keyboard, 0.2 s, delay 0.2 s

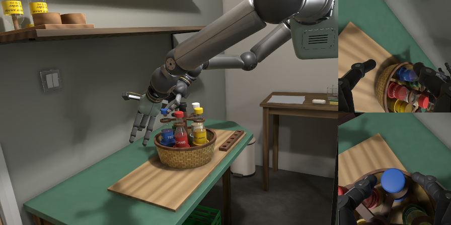R -46 305 1179, -64 69 -34, -47 0 88, 54, tips 0 -37 145, 23 101 131, 0 35 147, -23 101 131. L -127 262 922, -44 64 63, 10 -66 74, 58, tips 0 38 145, 23 -101 131, 0 -37 147, -23 -102 129. Camera 564, -2 26 96, 100 9 0

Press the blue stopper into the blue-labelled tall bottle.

R> d4 r14 w5 e1 x1
